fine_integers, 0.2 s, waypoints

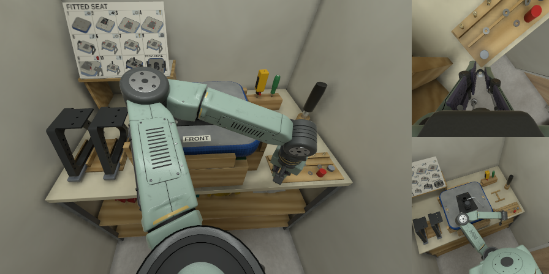R 534 -295 803, 20 -21 -96, -65 -76 3, 17. Base. Head -4 47. Camera 236 -5 1328, 68 -5 -73, -7 -100 0
53403,-29531,80281,28057,-10247,3903,1698,0,0,0,-693,8196

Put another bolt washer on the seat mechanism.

53215,-27914,85981,28788,-8350,3273,1430,-1,-7,1,-700,8195
